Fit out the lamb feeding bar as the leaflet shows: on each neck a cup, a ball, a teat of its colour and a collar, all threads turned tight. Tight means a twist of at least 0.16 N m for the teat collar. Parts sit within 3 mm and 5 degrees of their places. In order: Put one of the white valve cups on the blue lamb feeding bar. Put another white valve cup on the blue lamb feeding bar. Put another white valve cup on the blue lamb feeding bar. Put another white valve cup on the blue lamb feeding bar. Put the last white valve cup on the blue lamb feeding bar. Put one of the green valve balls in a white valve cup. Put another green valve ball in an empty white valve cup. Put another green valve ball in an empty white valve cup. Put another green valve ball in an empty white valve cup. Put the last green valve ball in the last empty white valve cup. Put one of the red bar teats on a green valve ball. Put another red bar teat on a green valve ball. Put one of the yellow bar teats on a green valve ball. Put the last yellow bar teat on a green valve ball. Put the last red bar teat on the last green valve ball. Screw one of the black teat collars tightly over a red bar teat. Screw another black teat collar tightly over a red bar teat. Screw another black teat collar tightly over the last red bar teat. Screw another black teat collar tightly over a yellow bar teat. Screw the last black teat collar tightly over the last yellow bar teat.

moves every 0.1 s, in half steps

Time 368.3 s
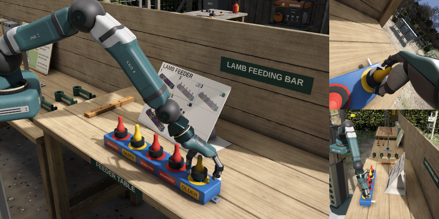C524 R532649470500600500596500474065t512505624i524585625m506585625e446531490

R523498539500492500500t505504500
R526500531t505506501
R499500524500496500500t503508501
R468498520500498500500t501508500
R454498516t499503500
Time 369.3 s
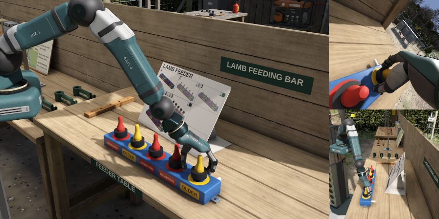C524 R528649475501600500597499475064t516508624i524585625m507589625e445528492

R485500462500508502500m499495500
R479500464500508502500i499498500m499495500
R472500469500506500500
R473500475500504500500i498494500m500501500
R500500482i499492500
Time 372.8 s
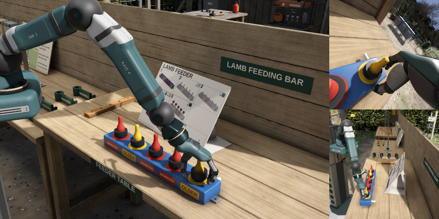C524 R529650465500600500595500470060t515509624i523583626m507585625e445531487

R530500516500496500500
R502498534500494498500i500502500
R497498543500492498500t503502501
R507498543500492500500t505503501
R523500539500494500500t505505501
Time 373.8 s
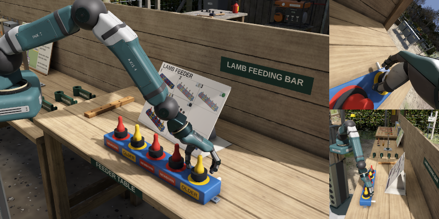C524 R530650479500600500598500478059t517511625i523585625m507586625e446530494

R481500490500502500500t498497500
R497502472500506500500
R497502462500508500500m499497500
R491502459500508500500m498496500
R485502462500508502500m498495500
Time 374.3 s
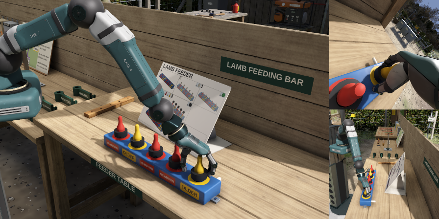C524 R527650473501600500597499474064t515508625i524587625m507588625e445529491

R479502464500506502500m499495500
R472502469500506500500m500498500
R471502475500506500500i500495500m501501500
R500500482i500493500
R535500486i500493500
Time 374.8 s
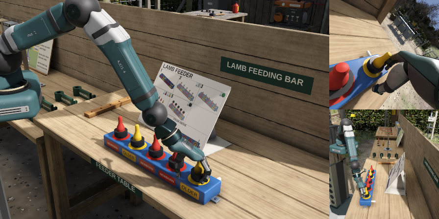C524 R523651466501600500595499469062t515508625i524587625m506585625e444528487

R555502491500498500500
R554502499500496500500i500501500
R528500517500496500500
R502498532500494500500i500502500
R497498543500494498500t503502500
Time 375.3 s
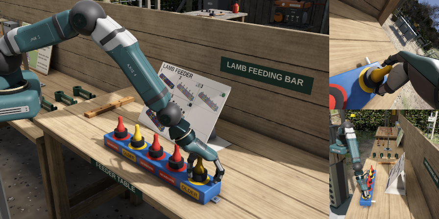C524 R532651468500600500596500472064t512506624i524585625m507585625e447533489

R510498545500492498500i500501500
R523500539500492500500t505504500
R526500531500494500500t505506500
R501500526t503508500
R470500520t501508500
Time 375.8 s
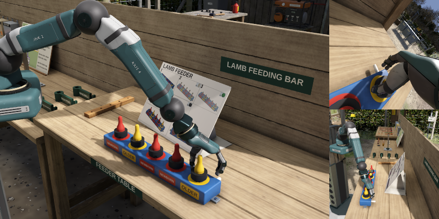C524 R536651477500600500598500478065t517505624i524585625m507585625e448533493

R469498512t499503500
R487498506500500500500t498499500
hold
Rt499498500
hold
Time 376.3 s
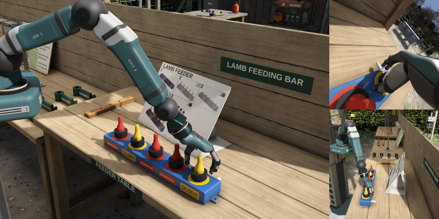C524 R531651479500600500598500478061t516509624i524585625m507585625e447531494

hold
R484500502
R472500501
R480498488500502500500
R495498472500506500500
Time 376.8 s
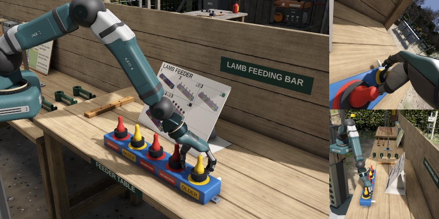C524 R527651479501600500597499478063t516509624i524585625m507588626e446529493

R497500462500506500500
R491502459500508500500m499495499
R485500460500508500500m498495499
R479500462500508502500m499495499
R472500471500506502500i499496500
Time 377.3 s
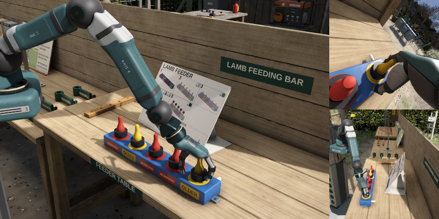C524 R525651469500600500596500472063t516509624i525590625m506584625e445529489

R473502477500506500500i499494500m500501500
R500500482i499493501m500502501
R535500486500500500500i500493501
R555500491
R556502499500496500500i500501500
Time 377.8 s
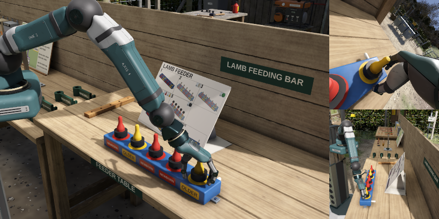C524 R529651465500600501595500469061t516509624i524583626m506586625e446531487

R528500517500494500500
R502498534500494500500
R497498543500494498500
R509498543500494498500
R523500539500492500500t505505501
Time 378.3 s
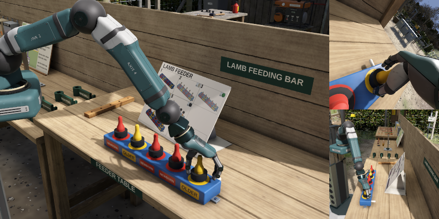C524 R532651473500600500597500475067t512503624i523585626m506586625e447533491

R526500533500494500500t505507501
R499500526t504509501
R468500518
R467498496t500503500
R481498476500504500500t498499500
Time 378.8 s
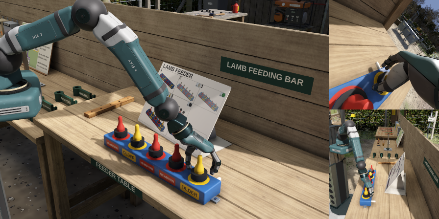C524 R531651478500600500597500478059t517511625i523585626m506586625e447531493

R492502469500506500500t498497500
R495502474500504500500
R494500485500502500500
hold
hold
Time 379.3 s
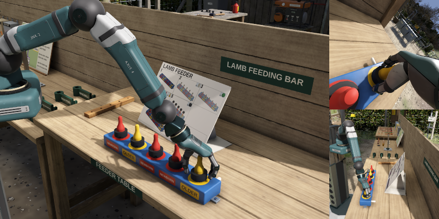C524 R529651473500600500597500474062t516508625i523585626m506586625e446531490

hold
hold
Rt499503500i500496500m500495500
hold
Ri500496500m500495500
Rt500503500i500496500m500495500
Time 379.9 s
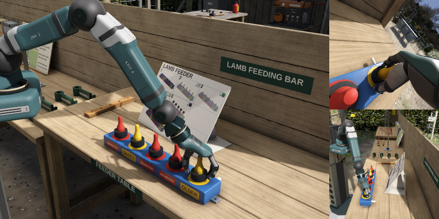C524 R529651472500600500597500474055t515511625i523581626m506580626e446531490

Ri500495500m500495500
Rt500504500i500495500m500495500
R500500500i500500499m501500500
Rt500504500
Rt500503499i500497499m500497499
Rt501507499i500493500m500493499
Rt501511499i499491500m500491498
Rt501512498
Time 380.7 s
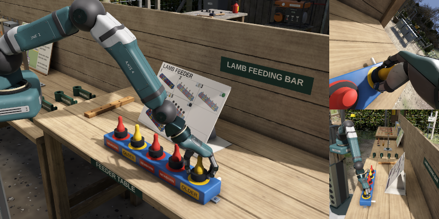C524 R530651472501600500597499474047t515515624i524577626m507577626e446531490

Rt501513498i499492499m500492498
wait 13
Rt500507499i500497499m500497499
Rt500496500i501504500m499504500
Rt499495500i502504500m500505500
Rt496496500i505502500m503504500
Rt492499500i507499500m507503500
Rt490501500i508497500m509502500
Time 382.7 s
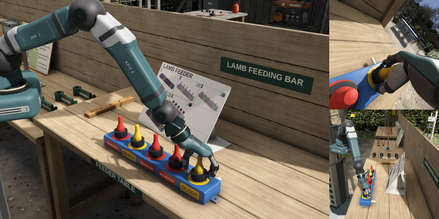C524 R529651472500600500597500474055t511511624i529580625m510582625e446531490

Rt493503500i506496500m507500500
Rt498508500i502494500m503496500
Rt503514499i497491499m499491499
Rt505517498i495490499m497489499
Rt508514499m497490499
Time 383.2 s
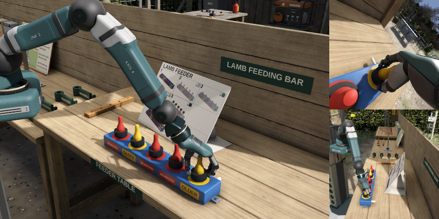C524 R529651472500600500597500474044t506517624i533574625m515579626e446531490

Rt509513499i495493499
Rt510513498i494494499m496491498
Rt511514498i492494499m494490498
Rt512514498i491494499m492490498
Rt513515498i491494499m492489498
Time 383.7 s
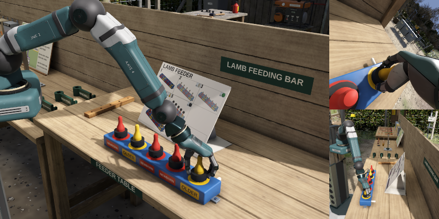C524 R530651473501600500597499475046t511516624i525576626m508578626e446531491

Rt513516498i491493499m492488498
Rt513517497i492492499m494488498
Rt512517497i494492499m496488498
Rt510500500i496501500m496498500
Rt509497500i498504500m496501500
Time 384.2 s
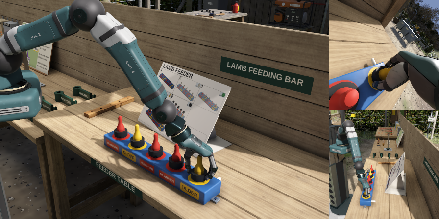C524 R530651473500600500597499475047t522515625i515579626m497575626e446531491

Rt506496500i499504500m497502500
Rt498496500i505503500m503504500
Rt489497500i512500500m511506500
Rt482499500i517496500m517506500
Rt483501499i515494499m516504499
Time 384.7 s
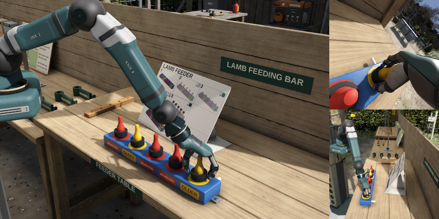C524 R529651473500600500597500474055t512511625i529580626m509582626e446531490

Rt490505499i508493499m509499499
Rt499512500i501492500m503494499
Rt504517499i496490500m499490499
Rt508515499m498490499
Ri495493499
Rt509513498i495494498m496491498
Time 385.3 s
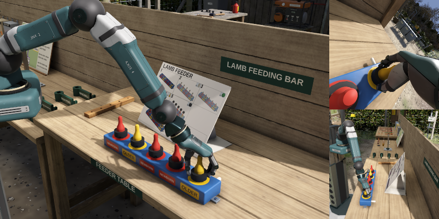C524 R529651472501600500597499475044t506517625i532574626m515578626e446531490

Rt510514498i493494499m494491498
Rt512514498i492495499m493490498
Rt515515498i490495499m492489498
Rt516515498i490495499m492488498
Rt514516497i491494499m492487498
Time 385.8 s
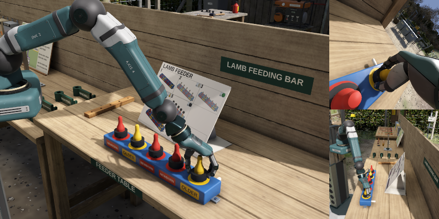C524 R530651474500600500597499476045t515516625i521576626m505578626e446531491

Rt511517497i493494499m494487498
Rt506515498m497489498
Rt506509499i497497500m498492498
Rt504498500i498504500m497498499
Rt505494500i498506500m496500499
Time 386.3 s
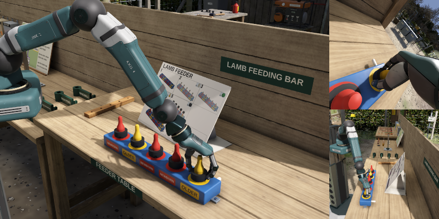C524 R530651474501600500597499475046t525517625i515579626m497576626e446531491

Rt501494500i500505500m499501499
Rt496495500i505502500m504504500
Rt492497500i508500500m507504500
Rt491498500i509499500m508504500
Rt501500500i499500500m499499500
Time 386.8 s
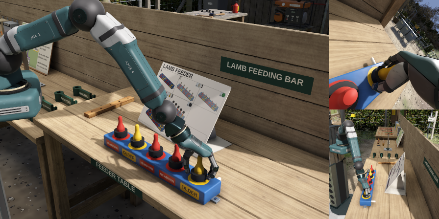C524 R529651472500600500597500474055t518511625i523581626m503581626e446531490

Rt498500500i501501500m502502500
Rt497500500i501501500m504503500
Rt495498500i503503500m504505500
R500486500t497491500i501509500m503510500
R500468500
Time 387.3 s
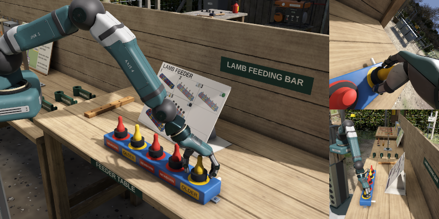C524 R529649472500600500597500474067t515506625i524588626m506588626e446530491

R500442500
R500422500
R494410503
R486408504
R467412508
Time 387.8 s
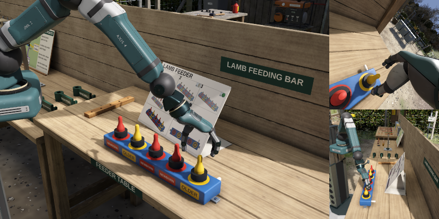C524 R527628473501600500597499474074t515502625i523591626m507591626e438516493

R447420513
R435432516
R435448516
R443464513
R451476512500502502500
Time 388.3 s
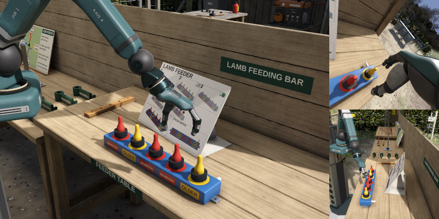C524 R511613477501600500597499474074t515502625i523591626m507591626e422500497

R465492508
R480506504500500502500
R492508503
hold
R500500500
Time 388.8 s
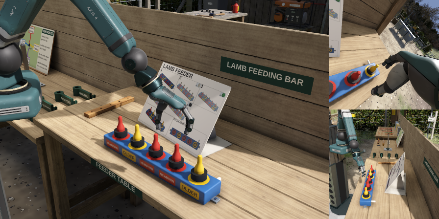C524 R508613478500600500597500474074t515502625i523591626m507591626e419498497

hold
hold
hold
hold
R500502500
hold
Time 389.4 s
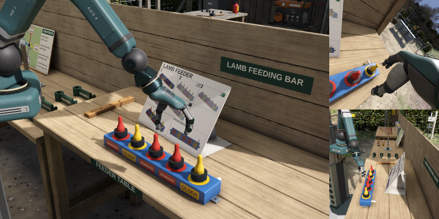C524 R508614478500600500597500474074t515502625i523591626m507591626e419498497

hold
hold
hold
hold
hold
